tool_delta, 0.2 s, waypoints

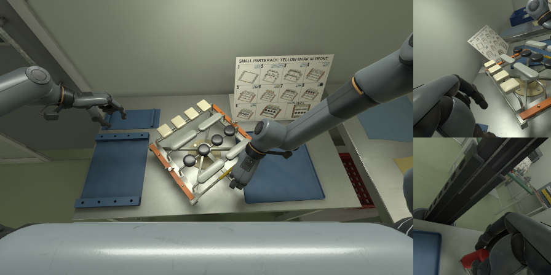R 119 651 204, -11 99 10, -54 2 -84, 15, tips 18 33 123, 25 65 125, 6 65 125, -13 42 57. L -322 521 377, 23 97 -11, -76 11 -64, 24, tips 17 -18 124, 26 -74 125, 6 -44 75, -13 -40 66. Base. Head 0 60. Camera 753, 0 86 50, 100 0 0

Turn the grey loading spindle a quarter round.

R501422503495499457486t502516494i499487496m500488495r500499500 L498499501500500500500t500501500i500500500m500500500r500499500 B500500500 E500500
